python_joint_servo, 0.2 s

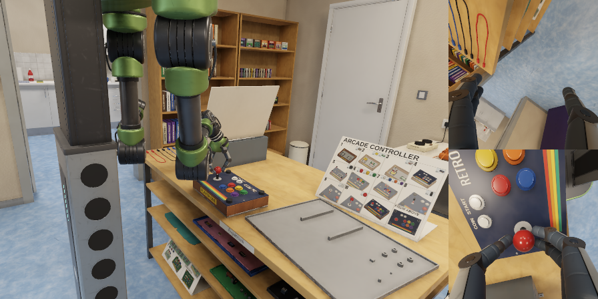R joints -53 17 91 -35 -89 -122, 436 153 905, -2 0 -100, -98 18 2, 30, tips 0 -24 144, 12 22 146, -12 24 146. L joints 69 -9 126 -30 -114 -46, 165 595 941, 16 53 -83, -85 -36 -39, 126, tips 0 75 145, 12 -74 147, -12 -74 147. Torso joints 665. Base. Camera -235 -837 1366, 55 78 -29, 82 -57 4
right.servo_j([-0.928, 0.295, 1.592, -0.604, -1.550, -2.125])
right.gripper.move(0.030)
right.move_thumb(0.000, -0.024, 0.144)
right.move_index(0.012, 0.022, 0.146)
right.move_middle(-0.012, 0.024, 0.146)
left.servo_j([1.203, -0.156, 2.207, -0.522, -1.982, -0.802])
left.gripper.move(0.126)
left.move_thumb(0.000, 0.075, 0.145)
left.move_index(0.012, -0.074, 0.147)
left.move_middle(-0.012, -0.074, 0.147)
torso.move(0.665)
base.move(0.000, 0.000, 0.000)

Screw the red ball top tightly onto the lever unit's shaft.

right.servo_j([-0.861, 0.213, 1.705, -0.257, -1.273, -2.758])
right.gripper.move(0.029)
right.move_thumb(0.000, -0.026, 0.145)
right.move_index(0.012, 0.020, 0.147)
right.move_middle(-0.012, 0.021, 0.147)
left.servo_j([1.203, -0.154, 2.205, -0.522, -1.981, -0.802])
